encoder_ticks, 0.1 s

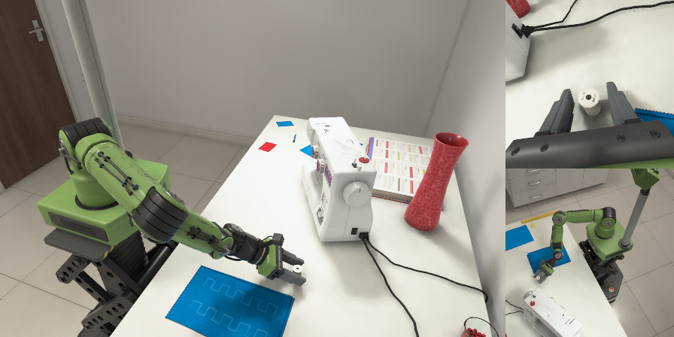R joints 28 91 37 99 -13 -45 114, 565 80 32, 80 26 -54, 31 -95 0, 51. Torso joints 258. Camera 656 -521 788, -29 77 -56, 94 35 0
2366,3087,2472,3169,1896,1538,3344,51,258

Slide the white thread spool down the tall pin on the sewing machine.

2366,3087,2472,3169,1896,1538,3343,17,258
